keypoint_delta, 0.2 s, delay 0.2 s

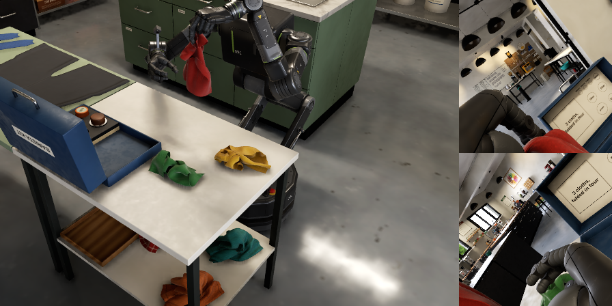R -194 816 1529, 74 4 -68, -68 0 -74, 34, tips 15 23 124, 24 72 125, 6 72 125, -10 40 66, -21 39 59. L -95 627 1409, -50 82 -28, 72 57 40, 0, tips 14 -35 125, 24 -49 125, 7 -51 126, -10 -43 56, -22 -42 51. Base. Camera 1044, 2 61 79, 100 -3 0

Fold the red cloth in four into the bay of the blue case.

R537487522471499458447500472t500498500i500500500m500501500r500500501l500500500 L500500500t506458477i492521489m496522486r500500500l500500500 B500500500
